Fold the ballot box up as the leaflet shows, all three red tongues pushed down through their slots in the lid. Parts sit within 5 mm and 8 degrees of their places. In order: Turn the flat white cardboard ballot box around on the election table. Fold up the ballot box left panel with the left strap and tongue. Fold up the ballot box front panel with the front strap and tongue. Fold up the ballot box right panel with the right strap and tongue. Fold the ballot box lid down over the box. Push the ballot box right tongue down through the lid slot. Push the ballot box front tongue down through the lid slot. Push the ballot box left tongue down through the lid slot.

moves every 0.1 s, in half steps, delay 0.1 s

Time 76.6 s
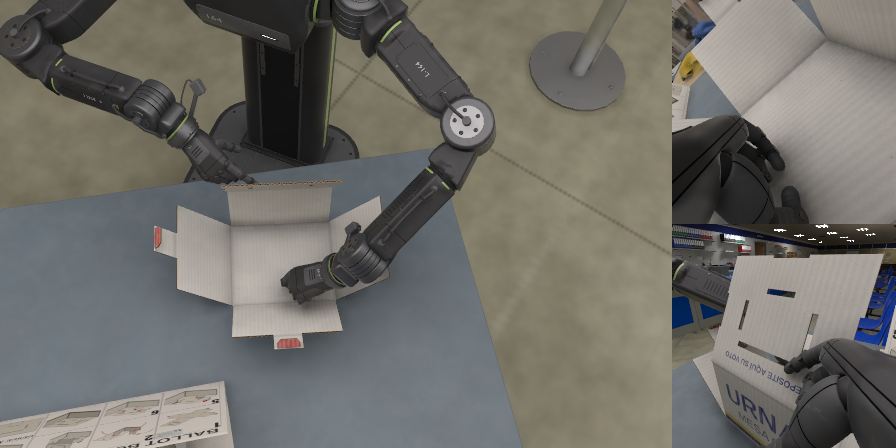C563 R478823448569570519536489407052t513496604i517585605m505537562r492534555l482533550e375811501 L509868402499600505600500508009t515476590i515445590m506464561r492466554l482467549e578793449

R461522581541508474500i494490501
R465530575541508476500i494495500
R467536571541510476500i494499499
R469536569539508473500i497503499e469514581
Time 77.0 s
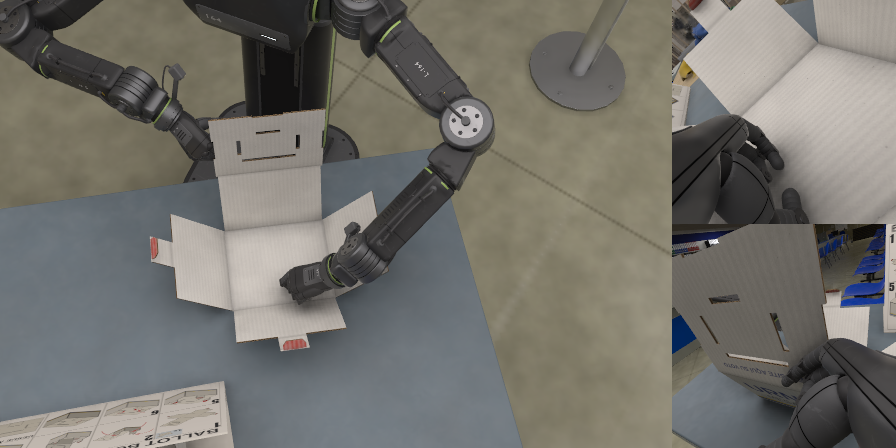C563 R472827461580553529531505405047t513496604i511573607m505537562r492534555l482533550e368815515 L509867402499600505600500508011t515477590i515444591m506464561r492466554l482467549e578793449

R469538567537508473500i501508499
R464540561537508473500i502508499
R458542552537508473500i503506499
R452538540535508473500
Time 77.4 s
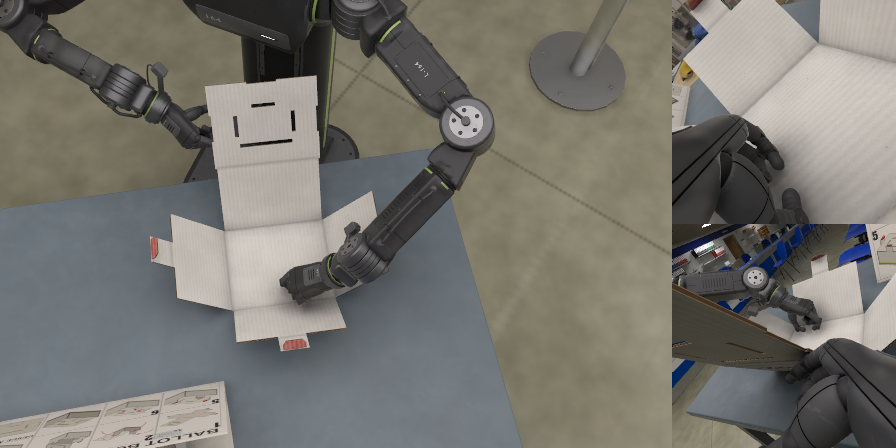C563 R467833472588533534528521406051t513496604i511581605m505537562r492534555l482533550e364817529 L509867402499600505600500508011t515477590i515444591m506464561r492466554l482467549e578793449

R451528522535510473500i501501500
R461500484535508473500
R474474453533508475500
R488470451525506483500
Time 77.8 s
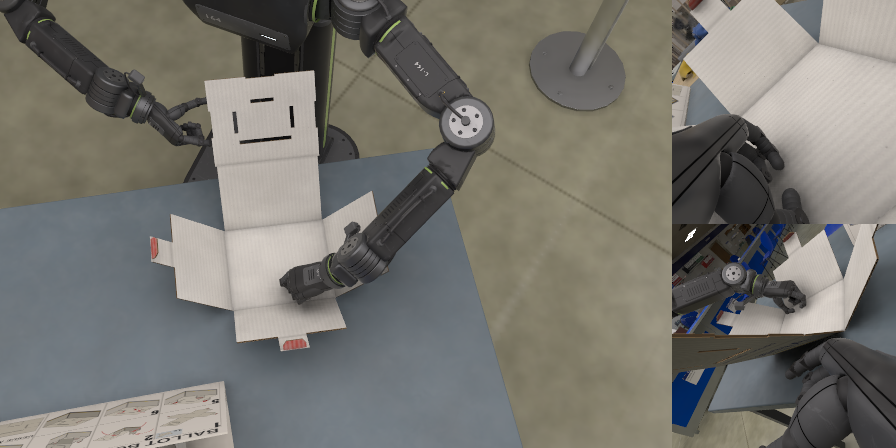C563 R460836475593515533527534410052t513496604i513583605m505537562r492534555l482533550e363818537 L509867402499600505600500508011t515477590i515444591m506464561r492466554l482467549e578793449

R495480470
hold
hold
hold
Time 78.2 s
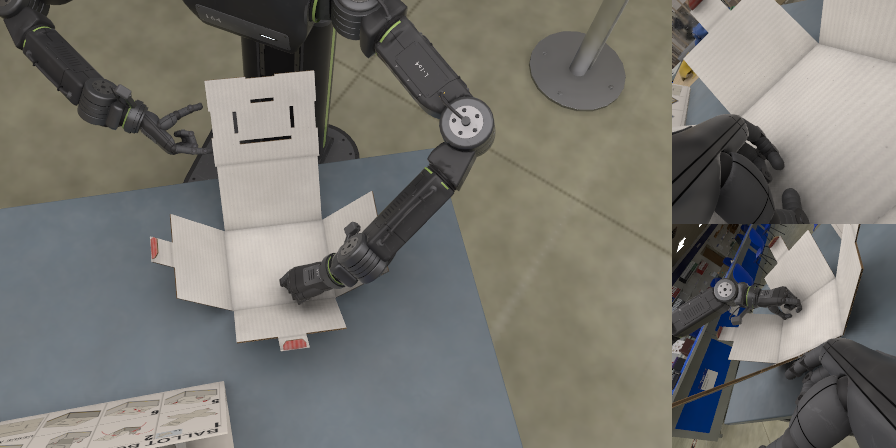C563 R458832468595504532527542413052t513496604i513583605m505537562r492534555l482533550e364819534 L509867402499600505600500508011t515477590i515444591m506464561r492466554l482467549e578793449

hold
hold
R502500502
hold
hold
R502500502
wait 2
R495494484508498492500 L502510502
R491486468515496485500 L502514502
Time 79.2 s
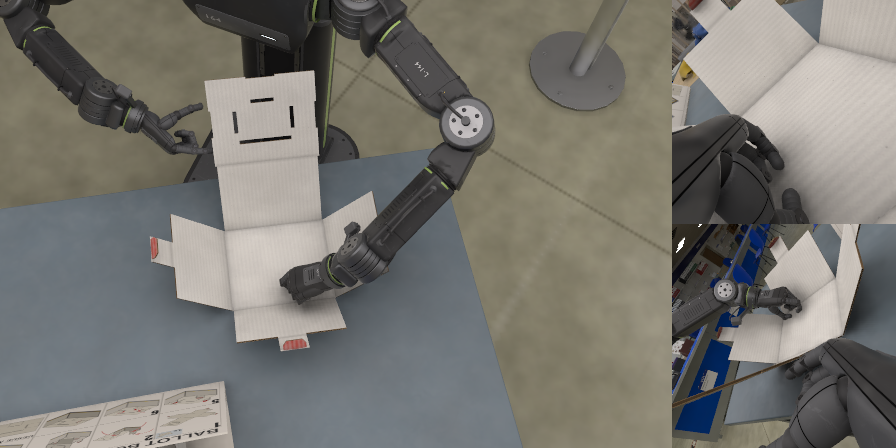C563 R458832468595503532528542414052t513496604i513583605m505537562r492534555l482533550e364820533 L509868402499600505600500508011t515477590i515444590m506464561r492466554l482467549e578793449

R502480458519494481500 L502516502
R519482463519496481500
R549486478 Li500500501
R566494495510498494500e518506455 Lt500499501i500501501m500500499r500500499
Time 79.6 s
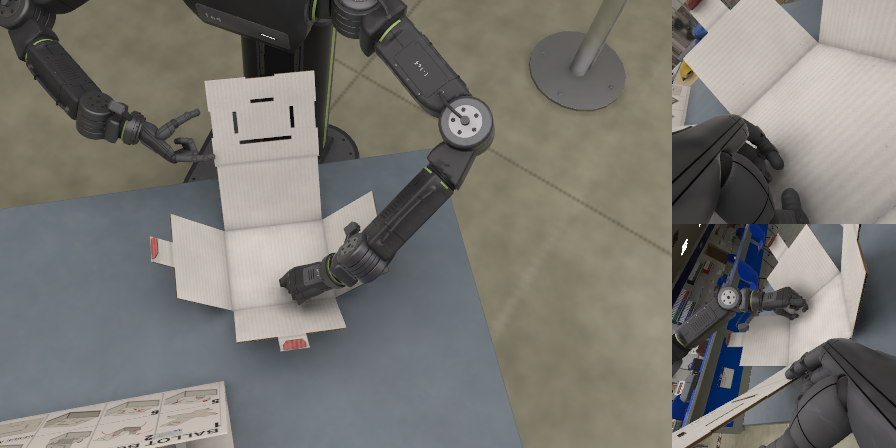C563 R461828462593490534535547419052t513496604i513583605m505537562r492534555l482533550e368823527 L509868402499600504600500509011t515478589i515444590m506464561r492466554l482467549e578793449

R556498504518500501500 Lt500498501m500500498r500500498l500499499
R532500505530500505500 Li500502501l500500498
R512502502540500508500 Lm500500498r500500498l500500498
R506500500542500508500 Lt500500501i500500501m500500498l500500498
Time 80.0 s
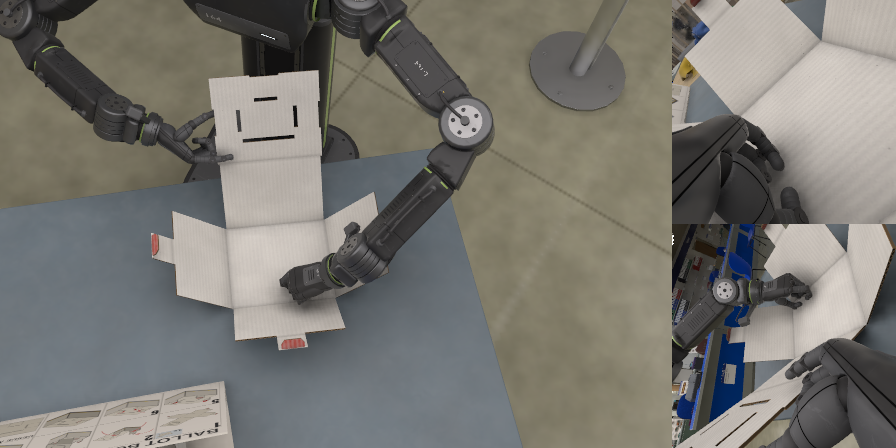C563 R467828462593486533534559427051t513496604i513583605m505536562r492534555l482533550e368821521 L509868402500600504600500508009t515476588i515445589m506464559r492466552l482467547e578793449

R504496494544500508500m500500501
R504494488546500508500 Li499498502
R505492484548500508500 Lt499502502m500500501r500500501l500500501
R505492480550500508500m500501501 Lm500500502
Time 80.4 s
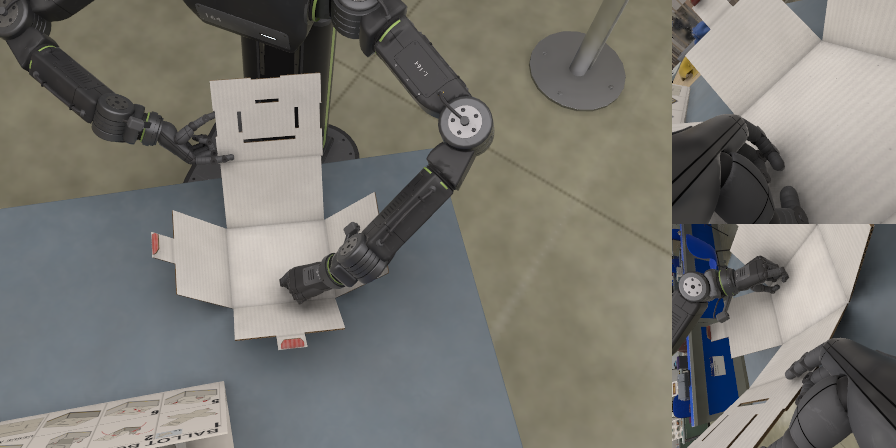C563 R468827461594483529532575442052t512495604i513583605m505536562r492534555l482533550e368817518 L509868402499600504600500508009t515476588i515445589m506464558r492466552l482467546e578793449

R505492480550500508500 Lr500500502l500500502
R505494478548500508500i499500500 Lt500502502m500500502
R507496478548500508500t502501501
R507496478548500508500
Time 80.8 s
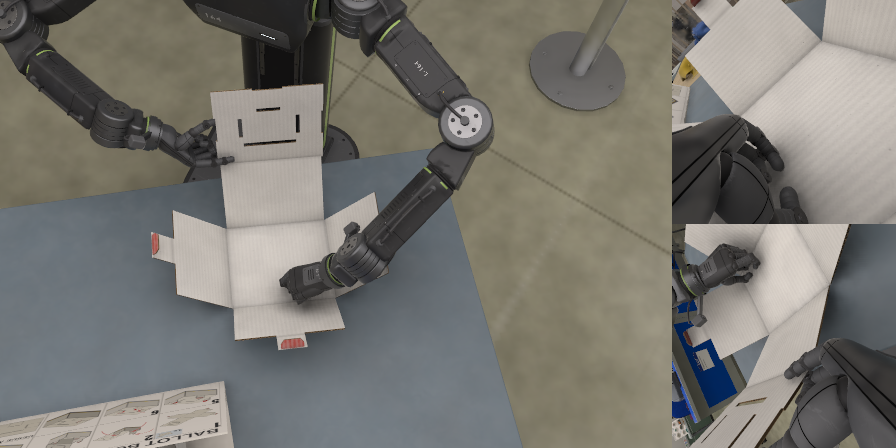C563 R468826457595479523528591468053t511494604i514582606m505537563r492534555l482533550e369812511 L509868402499600504600500508009t514476588i515446589m506464560r492466554l482467548e578793449

R507498478550500508500t503502501 Li499497502r500500501
R505502478550500508500t504502501i498501500m500500499e516474461
R507504478550500508500e518476461 Ll500500501
R505504476548500508500t505503501i498502499e522480461
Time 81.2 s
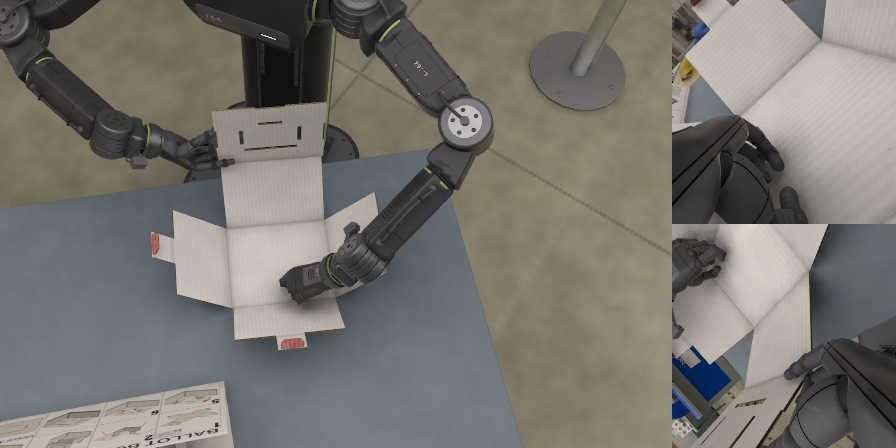C563 R469826454596477518525597492054t511493604i514582606m505537563r492534555l482533550e371809506 L509868402499600504600500508009t514476588i515446589m506464561r492466554l482467549e578793449

R507506478548498508500t503508502i499496501 Lm500500501
R507508478550498508500t502520503i500484502m500500498r500500498l500500498
R507510480550500508500t502531502i500473500m500500497
R507512480550500510500t503531500i500472499r500500498l501500498
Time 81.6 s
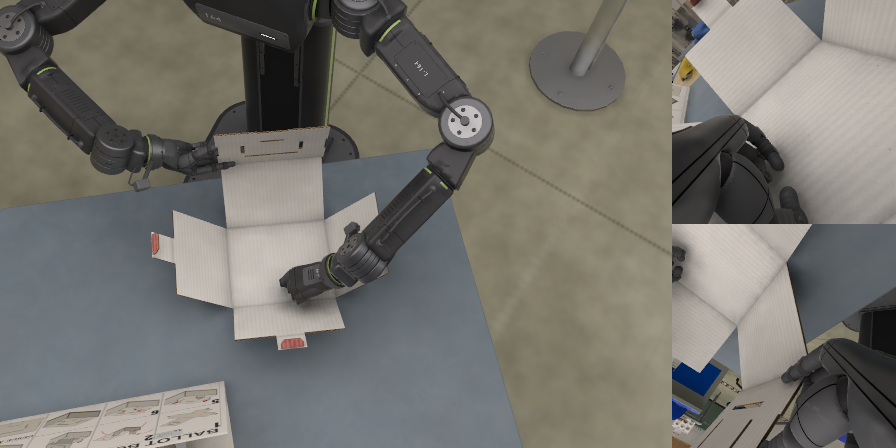C563 R470827449597477511520595522035t508507606i515571608m505537560r492534554l482533549e376806498 L509868402499600504600500508009t514476588i515445589m506464561r492466554l482467549e578793449

R505512482550500508500t505522499m500500497r500500498l501501498
R505512484550498508500t506509499i499489498r500500498
R503514484550498508500t506500500i498498499m500500497r500500498l500500498 Li499498502
R503516486548500508500t506494500i498504499r500500498l500500498 Lm500500499
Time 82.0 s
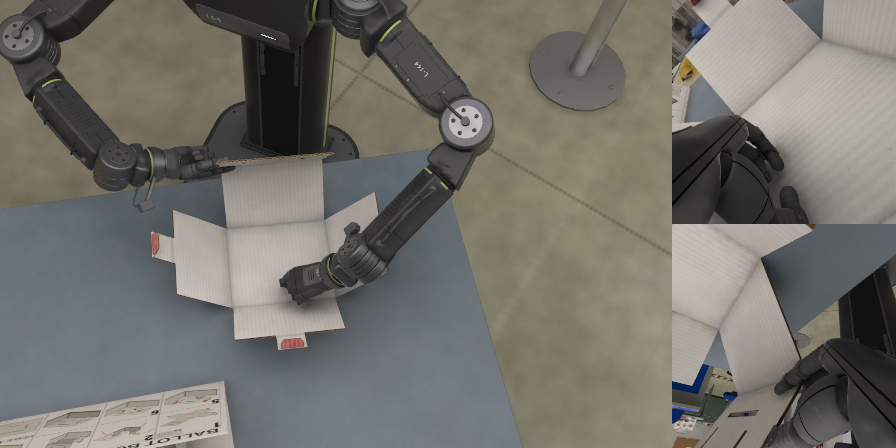C563 R470829446598480505515586548019t506518606i515561608m505537557r492534552l482534547e380806493 L509868402499600504600500508009t515476588i515445589m506464561r492466554l482467549e578793449

R502512490534500505500t507491501i498510500m500500498r500500498
Rt506490500i498513500m500500498r500500498l500500498 Ll501500499
Rt505490500i498513499m500501498r500501498
Rt505490500i499512499m500501500
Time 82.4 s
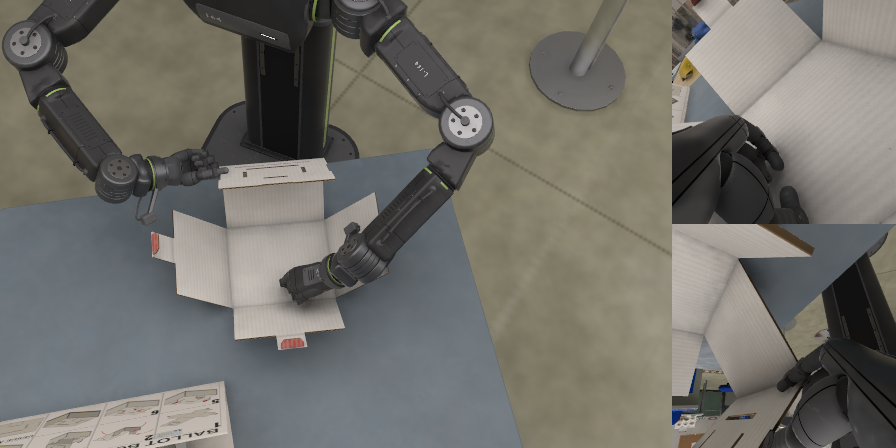C563 R471831445598482502513579560031t508509606i514568608m506537554r492534549l482534544e383806491 L509868402499600504600500508009t515476588i515445589m506464561r492466554l482467549e578793449

R500502500t505491500i499511499m500500502r500501501l500500501
Rt505493499i499510498m500499503r500500502l500500502
Rt504496500i499506499m500499503r500499502
Rt504503500i499500499m500500501r500500501
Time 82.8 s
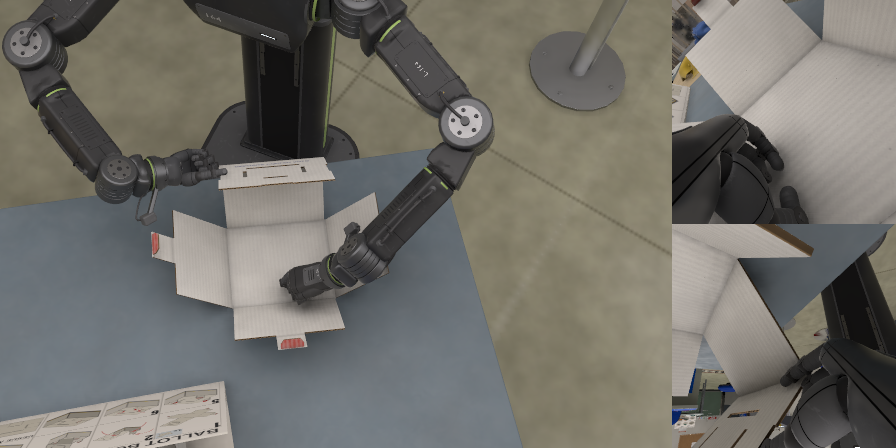C563 R471831445598482502513579560041t509501605i514574607m506537557r492535550l482534546e383806491 L509868402499600504600500508009t515476588i515445589m506464561r492466554l483467549e578793449

Rt504501500i499502499m500500499r500500499
R504500502494502498500t503499500i499504500l500500499
R510494512480504497500t503497500i499507500
R511488522466506495500t503496500m500500501r500500501l501500501 Lr500500499
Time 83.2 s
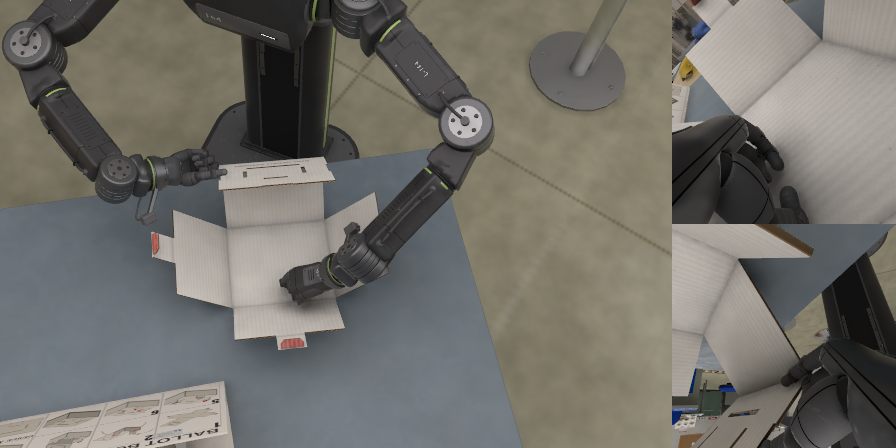C563 R471831445598482502514581557043t510501605i513576607m506536556r492535550l482534545e382806492 L509868402499600504600500508009t515476588i515445589m506464561r492466554l483467549e578793449

R511484526454506492500t503499500m500500502r500500502
R505484524450502492500t503505501i500496500e469496531
R501486522450500492500t503513501i500488500m500501500r499500500
R499486522450500494500t503517500i500483500m500501498r500500498l500500498
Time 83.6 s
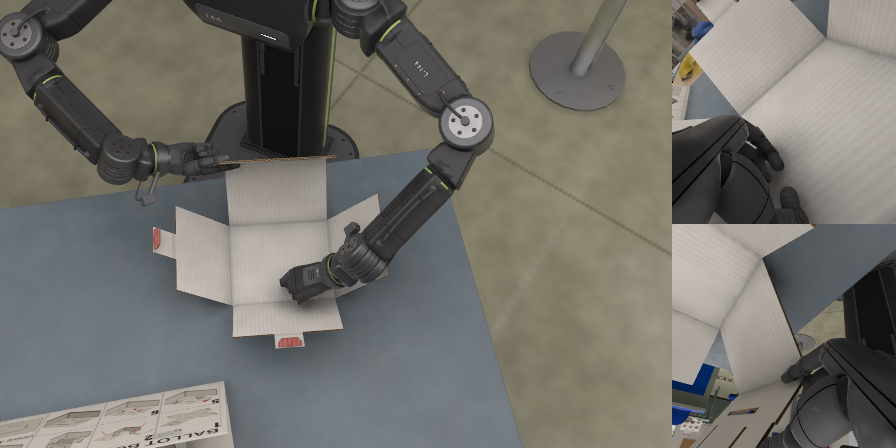C563 R472828449598479505519593533039t511504606i515576607m506537557r492535551l482534547e377806497 L509868402499600504600500508009t515476588i515445589m506464561r492466554l483467548e578793449

R497488524452500494500t502510500i498489500
R495488526450500494500t502499500i498497500m500500498r500500498
R493490522450498492500t502492500i498502500m500500498r500501498l500500498
R487492518452498492500t502490500i498503500l500501499
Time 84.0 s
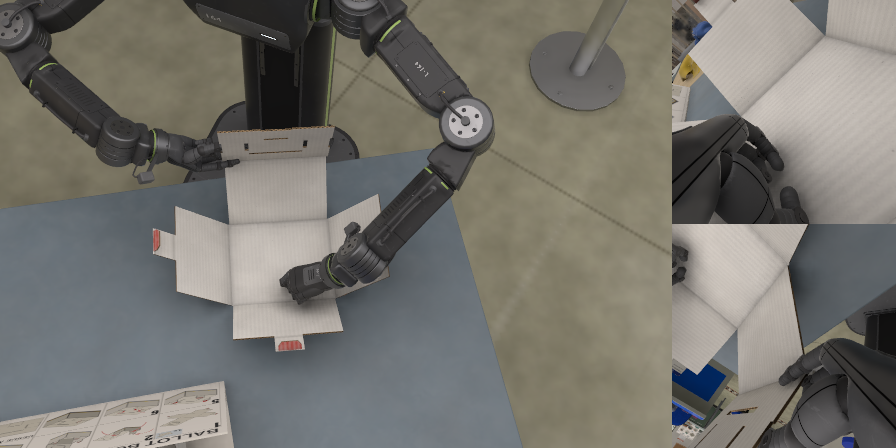C563 R471826453597478511522597504034t511510606i516575607m506537555r492535549l482534544e372807503 L509868402499600504600500508009t515476588i515445589m506464561r492466554l483467548e578793449

R474492511452500494500t501491499i497502499
R462494509456500494500t501493499i498501499m500500502r500500501l500500501
R456496504462500495500r500499502l500499502
R458500502468500495500t500494499i499506499m499499508r500498507l501498506
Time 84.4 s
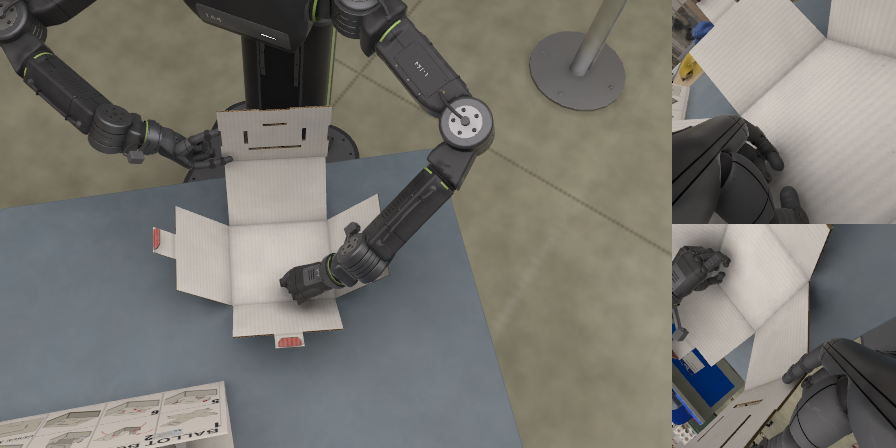C563 R467825455596478517525595481044t512501605i513578606m506537555r492535549l482534544e369808508 L509868402499600504600500508009t515476588i515445589m506464561r492466554l483467548e578793449

R460500500472500497500t500495499l500499505
R466500503474498497500m500500505
hold
R490500502
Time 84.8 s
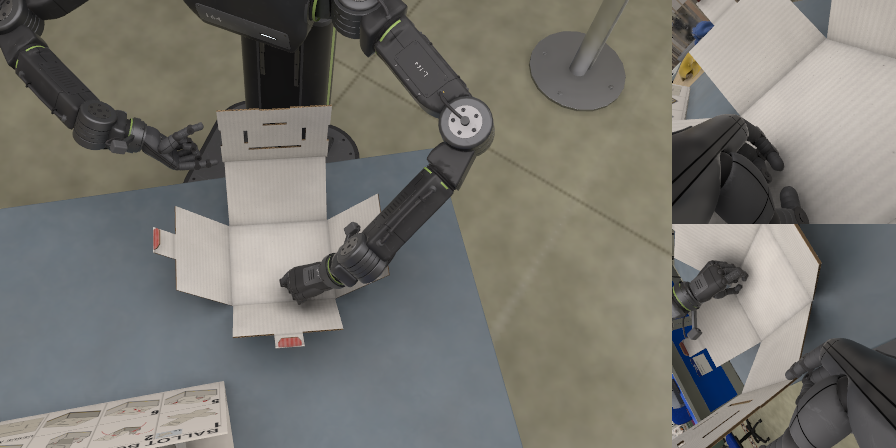C563 R460825456596479521527590465052t512496604i512583605m505537562r492533555l482533550e366811515 L509868402499600504600500508009t515476588i515445589m506464561r492466554l483467548e578793449

hold
hold
hold
L500500500
hold
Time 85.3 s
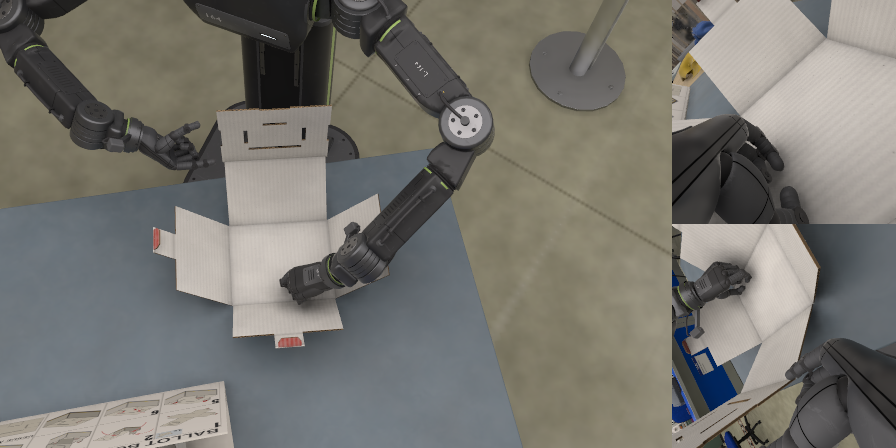C563 R460825455595479522527589465052t512496604i512583605m505537563r492533555l482533550e366811516 L509868402500600504600500508009t515476588i515445589m506464561r492466554l483467548e578793449

hold
hold
hold
R498498510486496503500 L502510502
R493498518472490505500 L502516502
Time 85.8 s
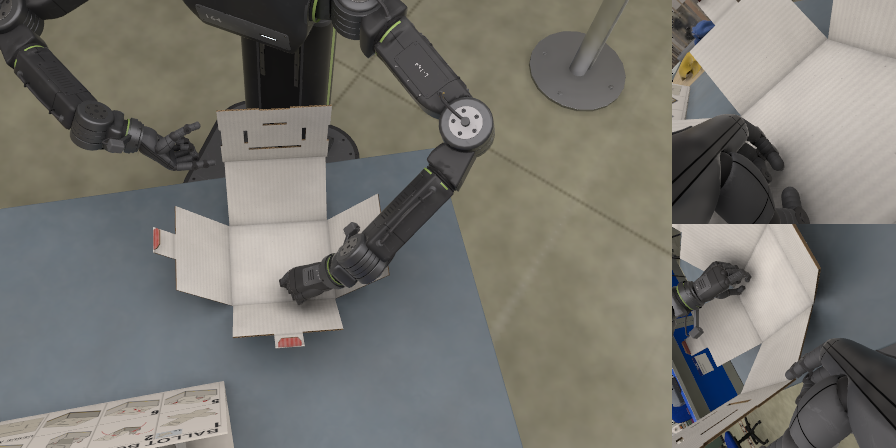C563 R460825455595480522527589465052t512496604i512583605m505537563r492533555l482533550e366811516 L509868402500600505600500508010t515477589i515445590m506464561r492466554l483467548e578793449

R491498524462486507500
R489500524458484506500 L504516502r500500501
R491500524458484506500 L504516502500500500500l500500501
R491502524458484506500
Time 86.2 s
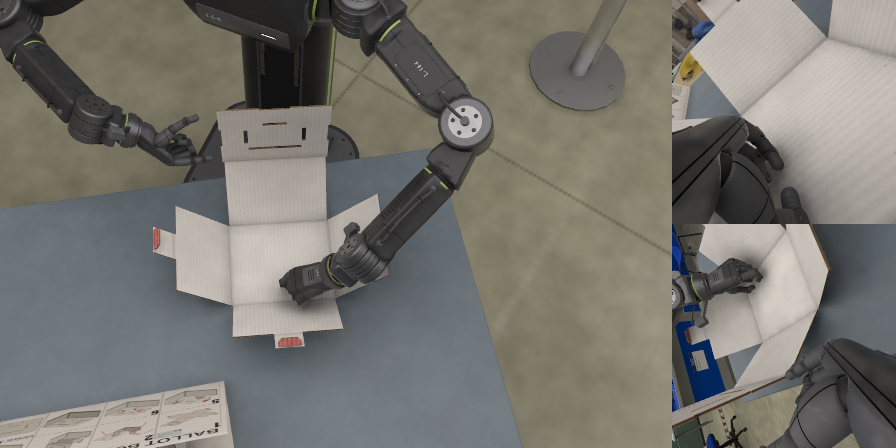C563 R458825459594487531527582450052t512496604i512583605m505537563r492533555l482533550e365811518 L509868402499600504600500509010t515477588i515445589m506464561r492466554l483467548e578793449

R491502526456482508500 Lt499500502i500500502r500500499l500500499
R491500526456482508500 Lm500500499
R491500526456482508500 Lm500500498r500500498
R493500524458482506500 Ll500500499
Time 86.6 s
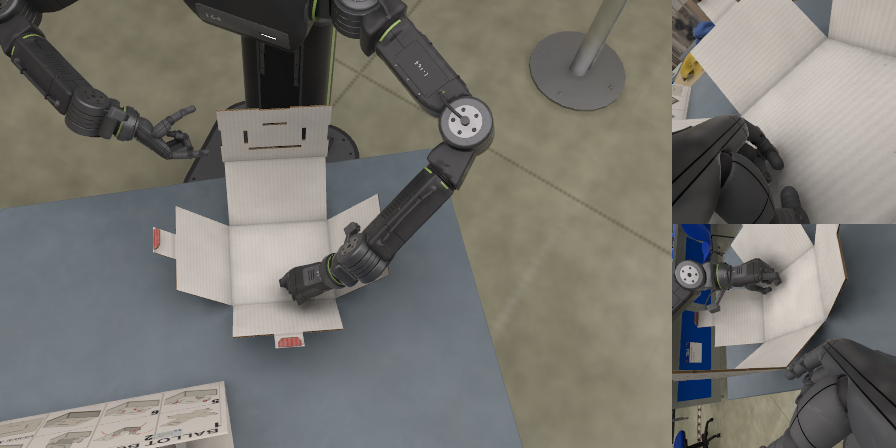C563 R456826464590503543530567432052t512496604i512583605m505537563r492533555l482533550e364812522 L509868402499600504600500509009t515476588i515444589m506464560r492466553l482467548e578793449

R495500522458484506500 Lt499501502
R499500522458484506500
R505500520456484508500e496496510 Lt499502502i499499502m500500501l500500501
R509502518456482508500e498496504 Lr500500501
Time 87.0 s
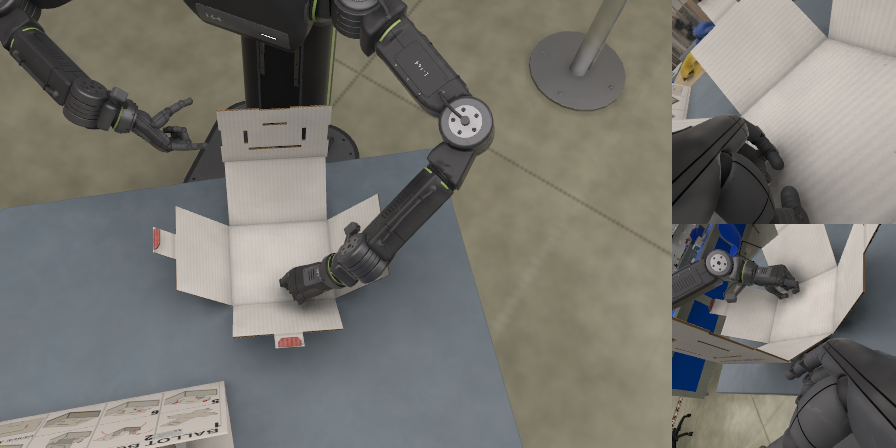C563 R455826468586518548535549420052t512496604i512583605m505537563r492533555l482533550e363812525 L509868402499600504600500509009t515476588i515444589m506464559r492466552l482467547e578793449

R511502514456482508500
R516502513458482506500 Lm500500501
R518502511458484506500 Ll500500501
R520502511458484506500 Lr500500501
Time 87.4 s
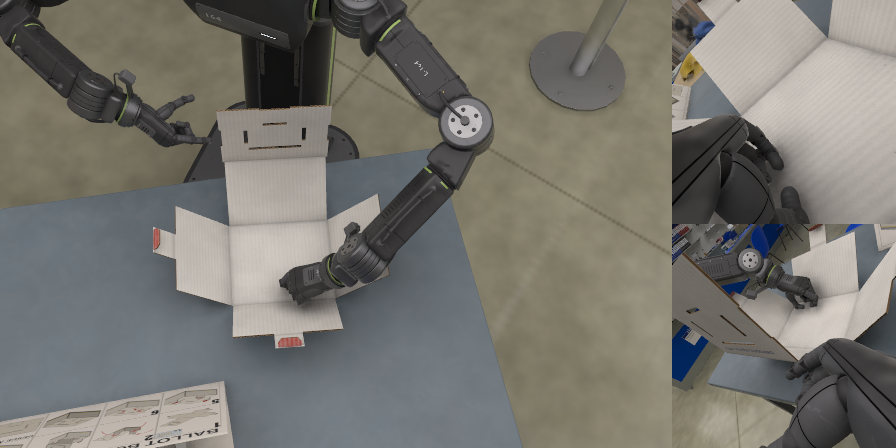C563 R457827471579534550542529414052t512496604i512583605m505537563r492533555l482533550e363812525 L509868402499600504600500509010t515476588i515444589m506464560r492466553l482467548e578793449

R522502511458484506500 Lm500500501
R522502511456484508500
R522502513456482508500
R520502513456484508500
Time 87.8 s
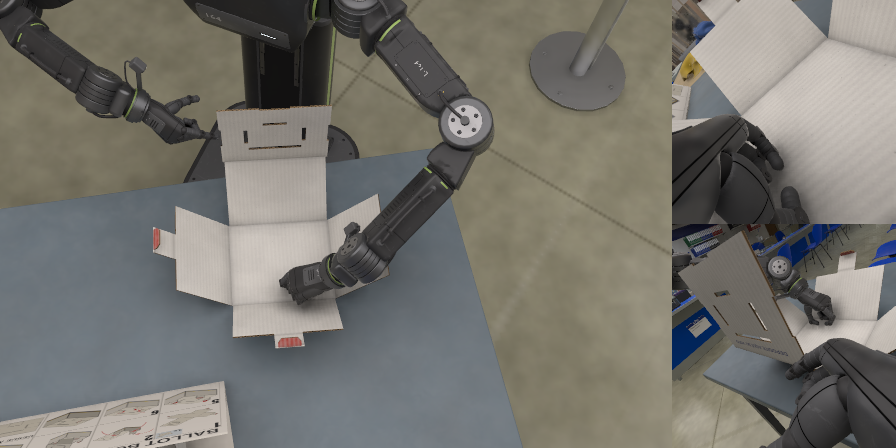C563 R460828473573550546549509413052t512496604i512583605m505537563r492533555l482533550e364813525 L509868402499600504600500509010t515476588i515444589m506464561r492466554l482467549e578793449

R520502513458482506500
R520504511460484506500
R516502507472488505500
hold
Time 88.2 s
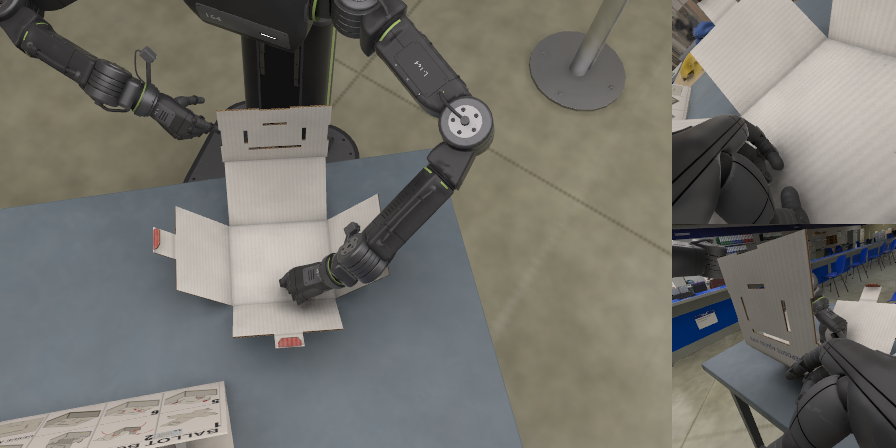C563 R463829475567562540556492418052t512496604i512583605m505537563r492533555l482533550e364814524 L509868402499600504600500509010t515476588i515444589m506464561r492466554l482467549e578793449

R504500502
hold
hold
hold
hold
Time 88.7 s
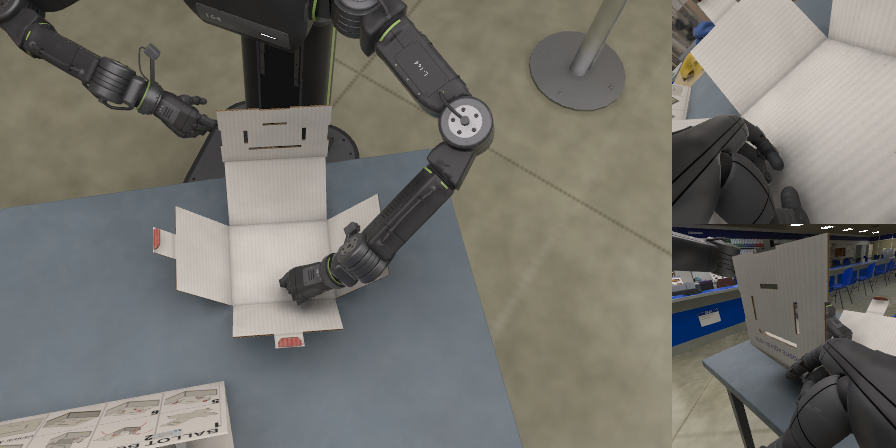C563 R463829475565566538559488420052t512496604i512583605m505537563r492533555l482533550e364815524 L509868402499600504600500509010t515476588i515444589m506464561r492466554l482467549e578793449

hold
R500500498
hold
R502500498
R502500498
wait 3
R521488475496506500500
R540476448494510502500e518492441
R557468428490514502500
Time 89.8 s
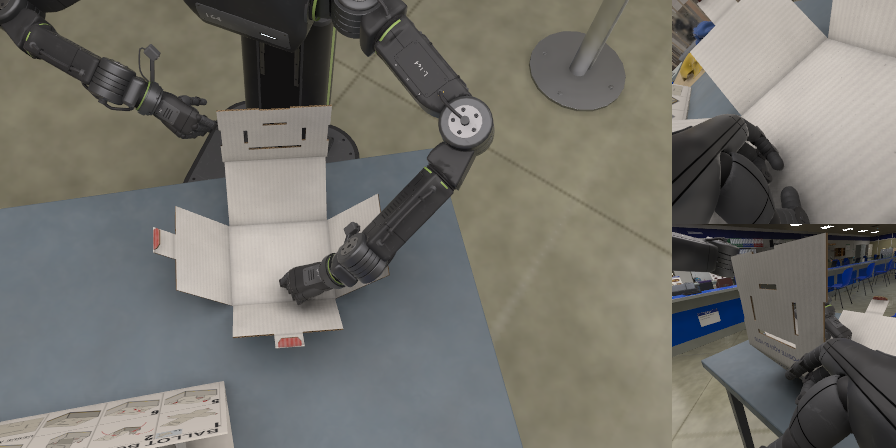C563 R464829474565566537558488420052t512496604i512583605m505537563r492533555l482533550e365815523 L509868402499600504600500509010t515476588i515444589m506464561r492466554l482467549e578793449

R563466422486516503500
R565470420482516503500
R561472418482516503500
R551478412484514501500
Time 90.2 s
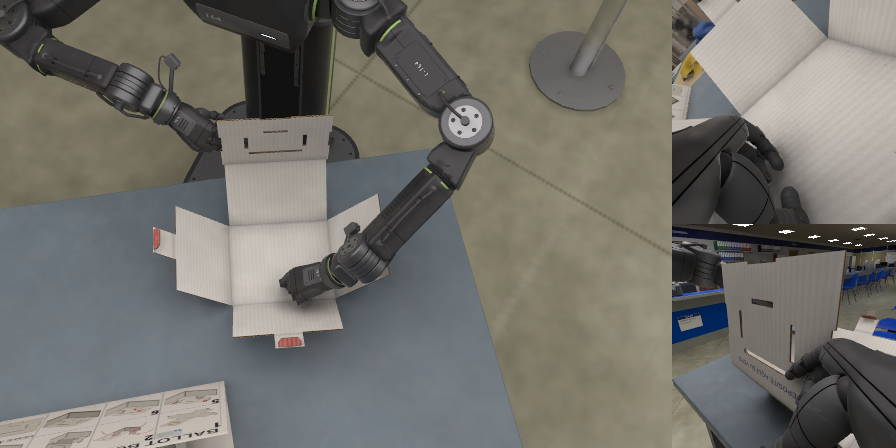C563 R475823460567570526551482416052t512496604i512583606m505537563r492533555l482533550e373813505 L509868402499600504600500509010t515476588i515444589m506464561r492466554l482467549e578793449

R540486409488512502500
R525500427490510508500
R514514451489508514500
R507524470489508518500
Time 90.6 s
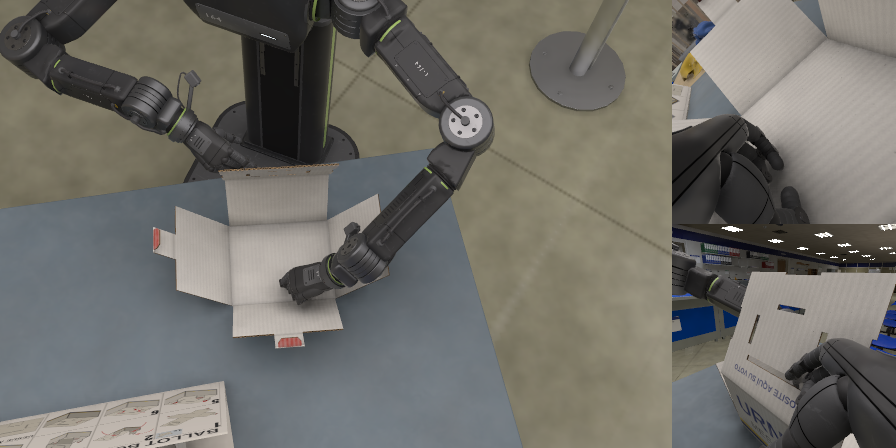C563 R481822446566573517547477415052t512496604i512583606m505537563r492533555l482533550e380812497 L509868402499600504600501509010t515476588i515444589m506464561r492466554l482467549e578793449

R505528478491508520500
R505528480491508520500
R505528480491506520500
R505522486
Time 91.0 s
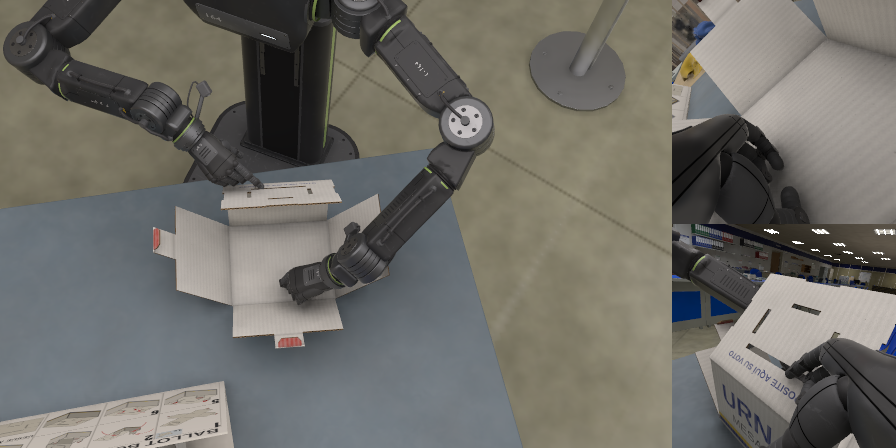C563 R482826442559580510546477414053t512496604i513585605m505537563r492533555l482533550e382812494 L509868402499600504600501509010t515476588i515444589m506464561r492466554l482467549e578793449

R502512492498502508500i500497500
hold
Ri499495501
hold
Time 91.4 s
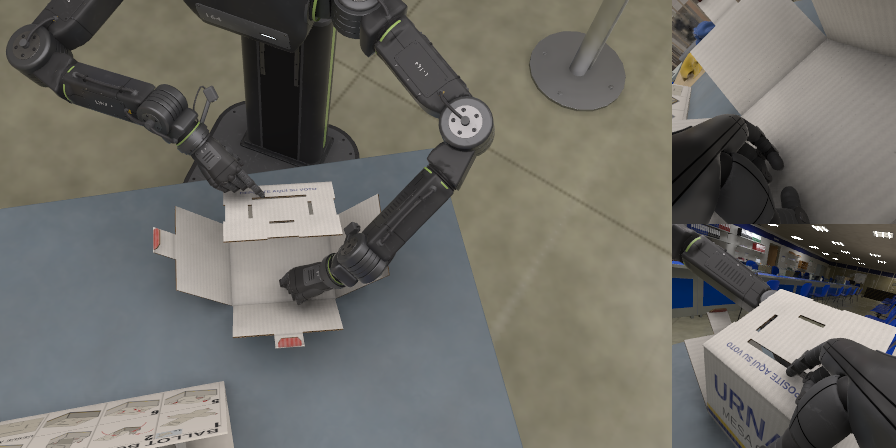C563 R482828441555583507546477414053t512496604i514586604m505537563r492533555l482533550e383812493 L509868402499600504600501509010t515476588i515444589m506464561r492466554l482467549e578793449

Ri499494501
R500506500i499493501
R500510498
Ri498494501 L512494496502506498500t499502502
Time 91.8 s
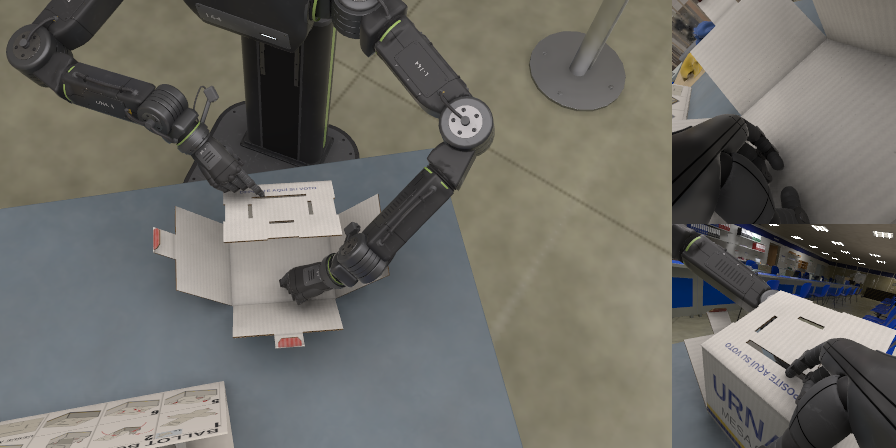C563 R482828441555583507546477414052t512496604i514584605m505537563r492533555l482533550e383812493 L509868402499600504600501509010t515476588i515444589m506464561r492466554l482467549e578793449

R500508498 L529458487506514496500t499504502i499497502m500499501r500500501l500500501
Ri497494502 L547420478508518496500t499505502i499496502
R500506502 L559392476510514498500t499504501
L569386481508502500500t499505500i499495500e525464519
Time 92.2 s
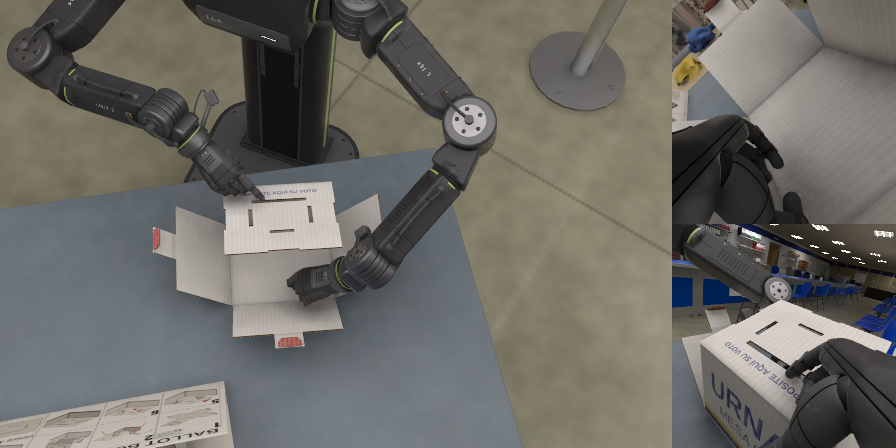C563 R482829439555583507546477414052t512495604i512584605m505537563r492533555l482533550e383812493 L516858399501600508600499501017t514481591i514440592m506463562r492466555l482467550e579791450

Ri499493501 L579388485508488504500t499506500i499494500e537466529
L587394487506476508500e546472542
L592398492505470514500e550482552
R500504502 L596406502505466518500t499504500i499496500e556490564
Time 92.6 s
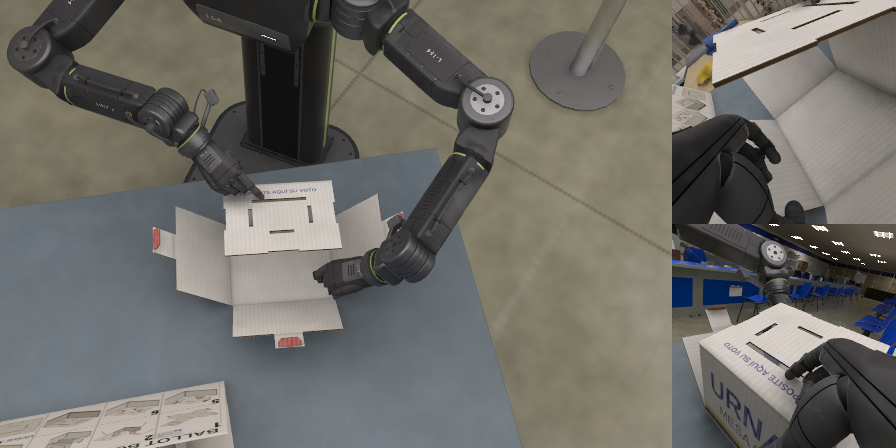C563 R482829440555583507546477414052t512495604i513582605m505537563r492533555l482533550e383812494 L529840396496599511599503511025t513486591i513435592m506463562r492466555l482467550e587786457

L599418518503464522500t499509505i499491505e561496578
R500504502500500502500 L601432532501462524500t500512510i500487512
R500506498500502506500 L603442540501462526500t500513512i500487512
R500508496498504510500 L600452548501462528500t502509509
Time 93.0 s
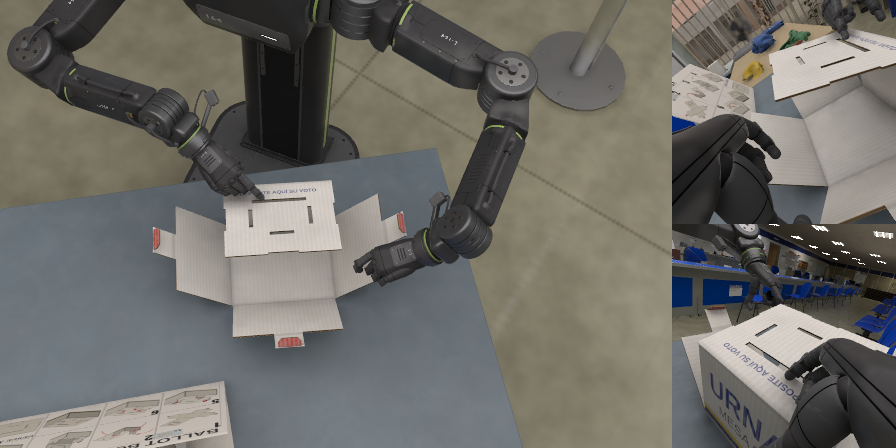C563 R482829439554584507546477414051t512495604i513582606m505537563r492533555l482533550e383812493 L546828400480598509593516532046t513499601i512419603m506463562r492466555l482467550e598786472

R500508494498504512500 L594462558501462530500
R502508492495504514500 L583482573501464530500t499502501
R500508492495504514500i498496500 L568508593499464528500t499500500e535532637
R500508492495504514500 L556530608499466526500e524536647
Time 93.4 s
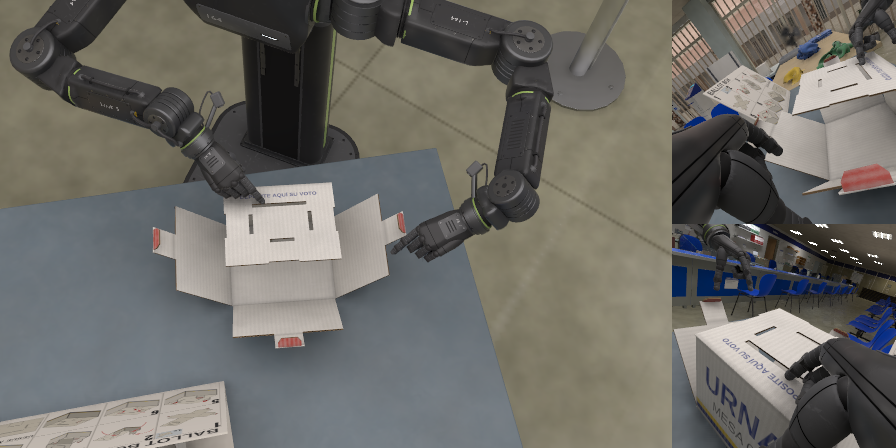C563 R483830437549587503545478414052t512495604i513582605m505537563r492533555l482533550e385811491 L560824411462593503580531551052t513504605i512417605m506463562r492466555l482467550e605789492

R500508492498504512500i498496501 L547544618499466526500e512536657
R500506494498504510500 L534540599501474522500e501528628
L520526563501484514500
Ri499494501
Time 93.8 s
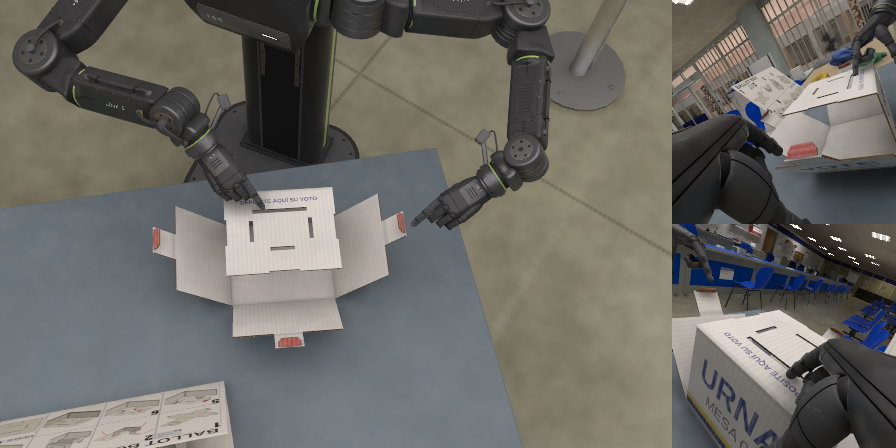C563 R483831436544590500545478413053t512495604i512584605m505537563r492533555l482533550e386810490 L567830427451587495566541563051t513504605i512417605m506463562r492466555l482467550e607794515

R498506500502500502500
Ri500494501 L498500502
R498504504
hold
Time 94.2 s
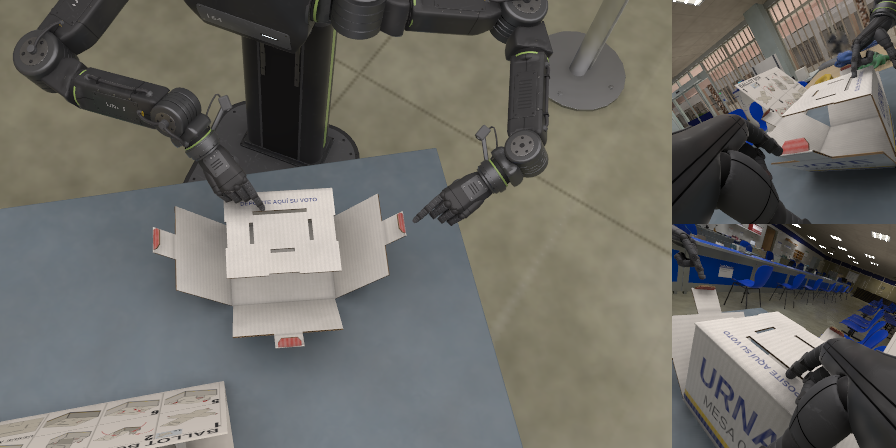C563 R483831436543590500545478413052t512495604i513584605m505537563r492533555l482533550e387810490 L567831427450587495565541564051t513504605i512417605m506463562r492466555l482467550e606794516

Ri499494501
Ri499494501
hold
L492522502
R498502506i499494501 L482556503
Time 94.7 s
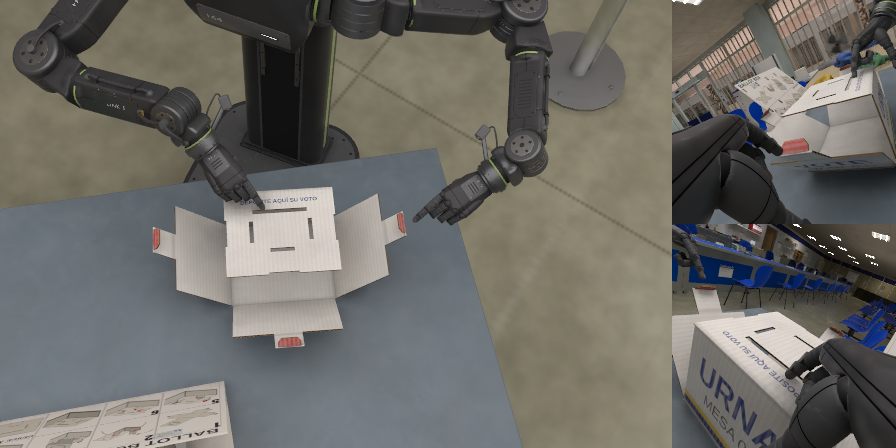C563 R483831436543590500545478413052t512495604i513583605m505537563r492533555l482533550e387810490 L567831427450587495565541564051t513504605i512417605m506463562r492466555l482467550e606794516

L466562503
L452538500498502500500
R498504504 L440500498496506500500
L434470495494510500500
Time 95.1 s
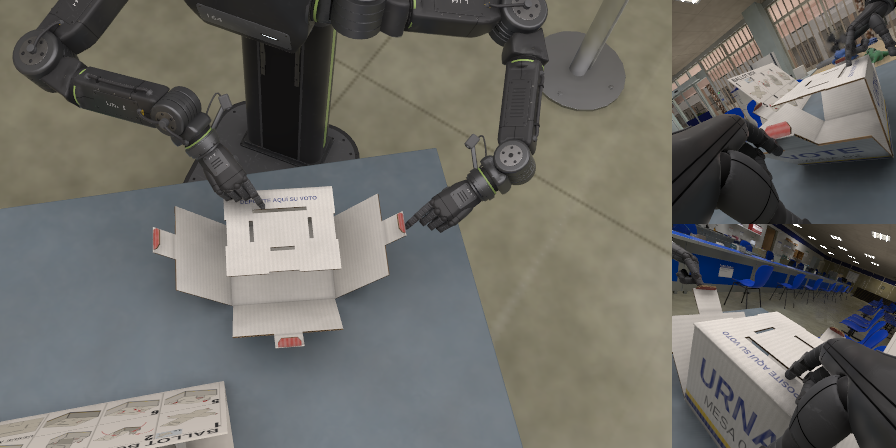C563 R483831436543590500545478413052t512495604i513583605m505537563r492533555l482533550e386810490 L562839427450587495565541564051t513504605i512417605m506463562r492466555l482467550e606796514

L430458493492512502500
L426454491492514502500
L422460489492514502500
L420466489492514502500
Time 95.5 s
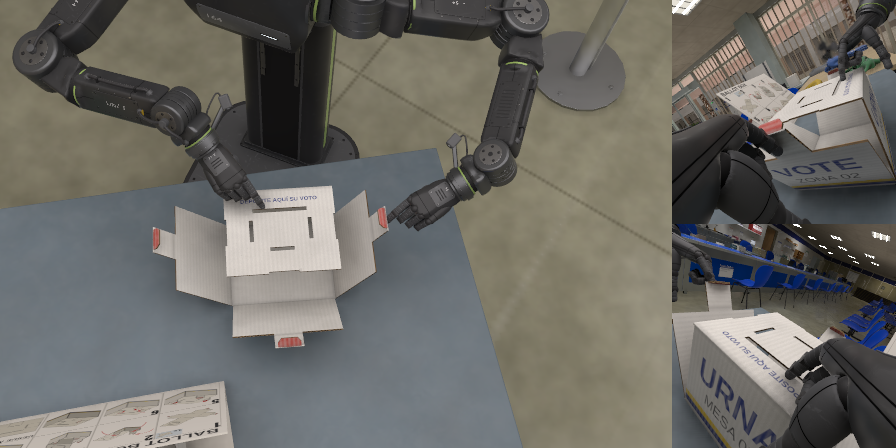C563 R483831436543590500545478413052t512495604i513583605m505537563r492533555l482533550e386810490 L549833426450586495570544557051t513504605i512418605m506463562r492466555l482467550e607794509

L422474491492512500500
L428480493494510500500i500499500
L438486496496506498500
L448490498498502496500
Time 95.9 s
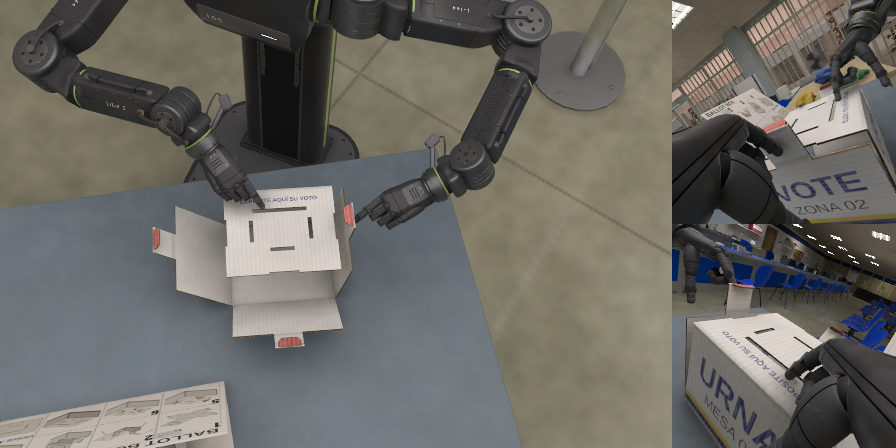C563 R483831436543590500545478413052t512495604i513583605m505537563r492533555l482533550e386810490 L537829424450586495574546550051t513504605i512417606m506463562r492466555l482467550e607793501

R498506504i498495501 L462494499498500494500
R498512502 L476496501500500494500
R498514502 L484496501500500494500
L486498501500500492500i501498499
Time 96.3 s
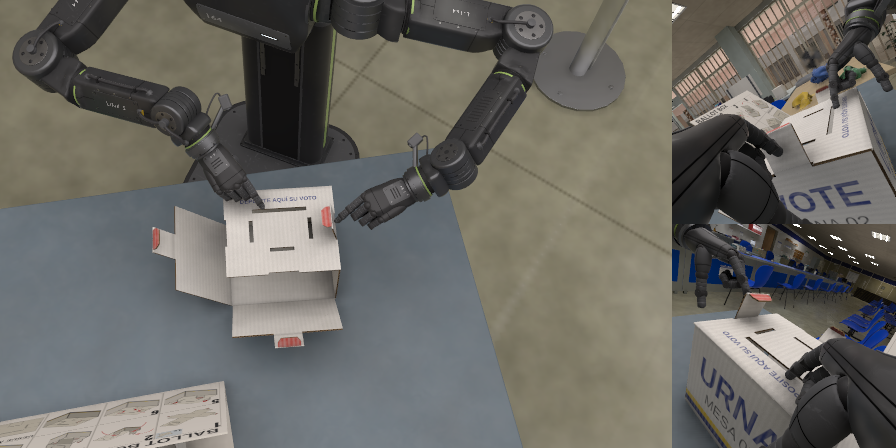C563 R483832436543590500545478413052t512495604i512583605m505537563r492533555l482533550e386811490 L531828423452588495575544550051t513504605i512418606m506463562r492466555l482467550e606791498

L482498499500500492500
L480498499500500490500i502497499
L480500499500500488500
L480502499500500488500
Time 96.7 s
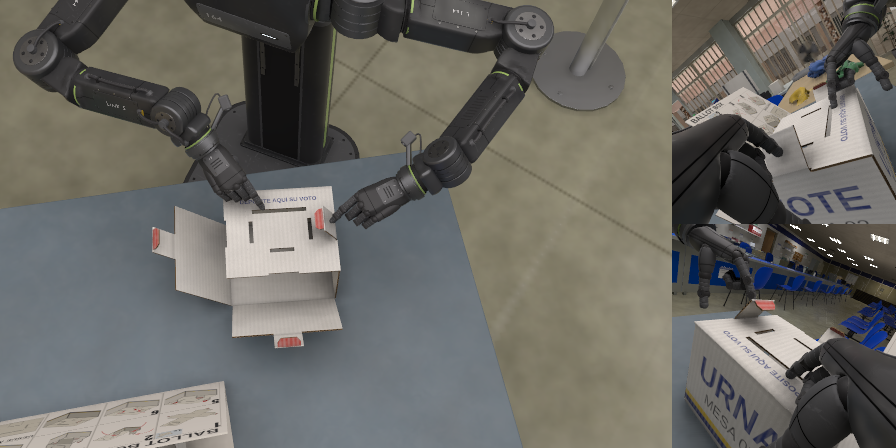C563 R483832436544590499545477414052t512495604i512584605m505537563r492533555l482533550e386811490 L529828423456590496577540550051t513504605i512418605m506463562r492466555l482467550e606790496

L482504499500500488500i501497500
L484504499500500490500
R500506502 Li500499500
R500502502i499493502e500490494
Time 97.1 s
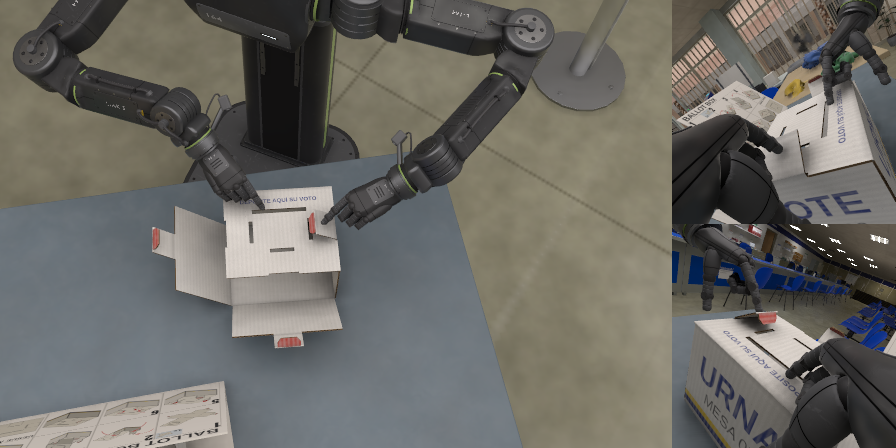C563 R483832436544590499545477414052t512495604i513584605m505537563r492533555l482533550e386811490 L526828423462593496579534550052t513504605i514415605m506463562r492466555l482467550e606788493

R500500504
R500500504 Li500501500
hold
Li499501500
